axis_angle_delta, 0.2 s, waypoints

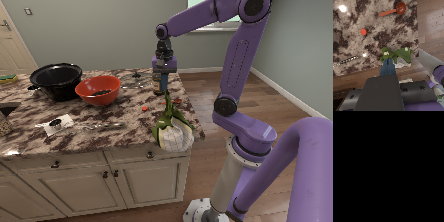R 391 24 202, 0 0 -100, -77 -64 0, 2. Camera 33 472 524, 48 -62 -62, -79 -61 0

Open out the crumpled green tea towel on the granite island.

position: -2.0 2.4 4.0; rotation: 0.00 0.00 1.00 1.5; gripper: 0.5
